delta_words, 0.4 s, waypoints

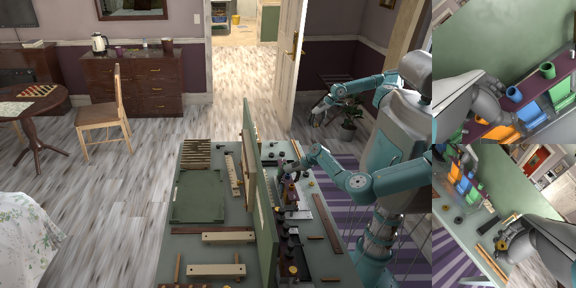R 563 832 1496, 0 100 0, -98 0 -18, 20, tips 15 28 124, 21 64 125, 4 62 125. L 337 933 1124, -2 99 13, 100 2 1, 47, tips 15 -14 124, 22 -76 126, 4 -76 125. Base. Camera 1050, -1 54 84, 100 2 0

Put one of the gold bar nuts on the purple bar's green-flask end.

R left 83 down 19 near 75 ccw 2 close 15t501510497i500494499m500496499 L right 17 up 43 near 43 tipnear 1 cw 6 tipleft 2 open 12t500504500i500492500m500493500 B500500500
